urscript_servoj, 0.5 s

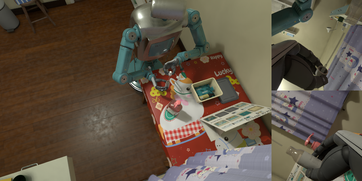R joints 58 35 -117 110 -74 -92 -140, 437 -73 843, 56 76 33, 81 -59 -3, 25, tips 14 25 124, 21 65 126, 4 66 125. L joints 42 27 -63 131 -14 -15 -58, 426 -82 1023, 79 -44 42, 44 89 10, 17, tips 16 -29 125, 21 -62 126, 4 -58 125. Torso joints 210. Base. Camera 834 -537 2061, -34 17 -93, 39 92 3
servoj([1.0136, 0.6103, -2.0480, 1.9248, -1.3001, -1.6100, -2.4425]) # right
rq_move(188) # right
set_thumb([0.014, 0.025, 0.124]) # right
set_index([0.021, 0.065, 0.126]) # right
set_middle([0.004, 0.066, 0.125]) # right
servoj([0.7373, 0.4665, -1.1040, 2.2888, -0.2425, -0.2559, -1.0146]) # left
rq_move(211) # left
set_thumb([0.016, -0.029, 0.125]) # left
set_index([0.021, -0.062, 0.126]) # left
set_middle([0.004, -0.058, 0.125]) # left
set_torso([0.210])
set_base([0.000, 0.000, 0.0000])

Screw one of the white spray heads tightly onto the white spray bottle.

rq_move(228) # right
set_thumb([0.016, 0.045, 0.118]) # right
set_index([0.020, 0.051, 0.122]) # right
set_middle([0.004, 0.060, 0.123]) # right
rq_move(250) # left
set_thumb([0.017, -0.042, 0.121]) # left
set_index([0.021, -0.054, 0.123]) # left
set_middle([0.004, -0.053, 0.123]) # left
